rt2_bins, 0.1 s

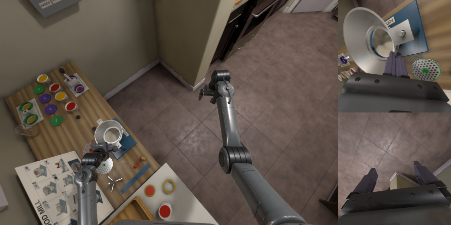R 608 -220 270, 0 0 -100, 0 100 0, 94. L 313 383 139, 43 7 -90, -89 -15 -44, 5. Base. Camera 216 2 1013, 36 2 -93, 4 -100 0

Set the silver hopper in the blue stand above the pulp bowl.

0 128 128 128 128 128 128 0 128 128 125 128 128 128 254 128 128 128
